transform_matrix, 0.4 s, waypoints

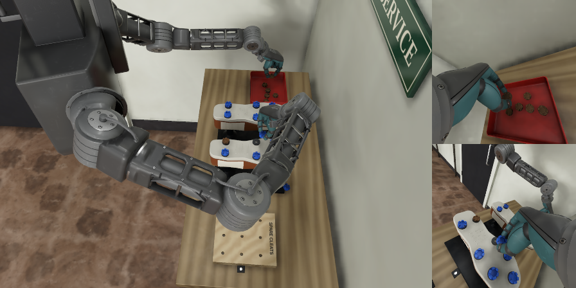R 495 -91 229, -15 -2 -99, -12 99 0, 10, tips 15 29 124, 16 64 125, 7 45 62, -10 43 55. L 693 299 109, -1 0 -100, -100 -9 1, 10, tips 16 -28 124, 17 -62 125, 6 -45 63, -10 -44 56. Base. Camera 153 -757 1107, 16 60 -79, 96 -27 -1
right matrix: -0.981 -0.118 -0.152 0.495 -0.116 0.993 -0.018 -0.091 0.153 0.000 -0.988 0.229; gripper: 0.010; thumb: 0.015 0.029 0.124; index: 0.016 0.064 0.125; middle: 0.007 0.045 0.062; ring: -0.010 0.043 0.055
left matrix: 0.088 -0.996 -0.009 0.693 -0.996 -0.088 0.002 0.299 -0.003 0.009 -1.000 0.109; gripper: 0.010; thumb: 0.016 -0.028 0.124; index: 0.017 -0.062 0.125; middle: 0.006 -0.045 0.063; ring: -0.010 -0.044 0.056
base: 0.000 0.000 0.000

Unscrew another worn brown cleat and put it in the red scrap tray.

right matrix: -0.961 -0.251 -0.114 0.496 -0.248 0.968 -0.039 -0.061 0.120 -0.010 -0.993 0.213; gripper: 0.000; thumb: 0.017 0.040 0.122; index: 0.017 0.054 0.123; middle: 0.007 0.044 0.063
left matrix: 0.088 -0.996 -0.003 0.707 -0.996 -0.088 0.004 0.322 -0.004 0.003 -1.000 0.066; gripper: 0.000; thumb: 0.017 -0.050 0.118; index: 0.019 -0.042 0.118; middle: 0.006 -0.044 0.063
